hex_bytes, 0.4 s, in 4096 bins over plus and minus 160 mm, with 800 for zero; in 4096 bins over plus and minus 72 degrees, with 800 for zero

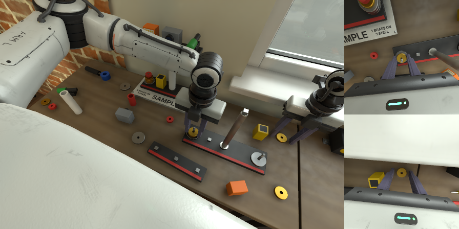R 394 499 264, 0 100 0, 88 0 -47, 53. L 75 477 275, 0 100 0, 89 0 -46, 35. Base. Head 28 54. Camera 514, 0 81 59, 100 0 0

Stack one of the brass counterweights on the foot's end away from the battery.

8078038227FE7FD801E5F8047FE828804801800A1D800800800800800
